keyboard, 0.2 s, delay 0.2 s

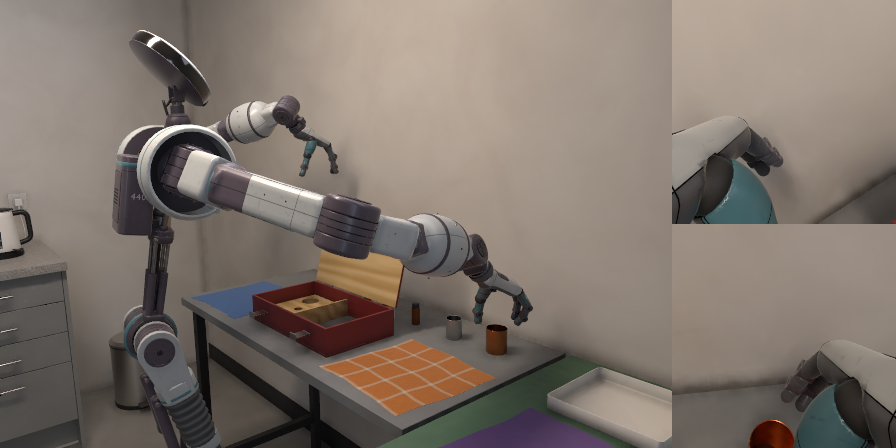R 431 547 1493, -3 96 29, 100 1 7, 84, tips 22 6 154, 30 110 155, 6 111 154. L -68 186 2107, 0 100 0, -81 0 -58, 119, tips 22 14 152, 30 -130 154, 6 -130 154. Base. Camera 1493, 0 18 98, 100 3 0

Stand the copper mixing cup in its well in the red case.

R> f12 w3 middle 0 -1 0
